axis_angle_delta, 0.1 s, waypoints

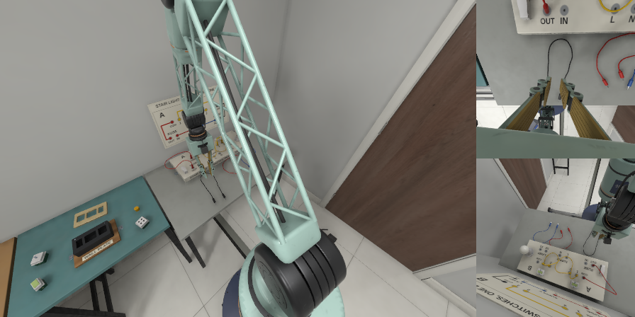R 625 -109 926, -16 2 -99, -15 -99 0, 26. Base. Camera 42 157 1631, 55 -47 -69, -65 -76 0

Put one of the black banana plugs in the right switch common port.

position: -4.4 -1.3 -1.5; rotation: 0.15 0.99 -0.06 25.4
base: 0.0 0.1 0.0
